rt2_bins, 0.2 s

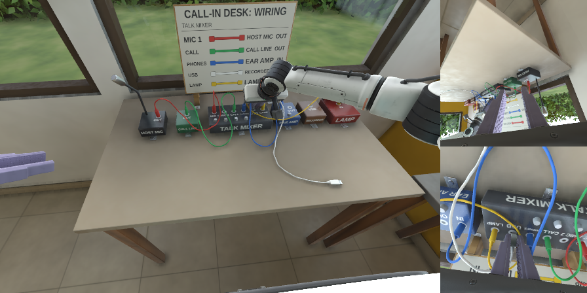R 716 -201 77, 60 0 -80, -1 100 -1, 12. L 418 358 194, 61 -55 -57, 67 74 0, 32. Base. Head -6 50. Camera 146 -8 525, 64 -7 -77, -10 -99 0

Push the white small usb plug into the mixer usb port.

0 128 125 128 128 128 128 254 128 128 128 128 128 128 191 128 128 128 128 128
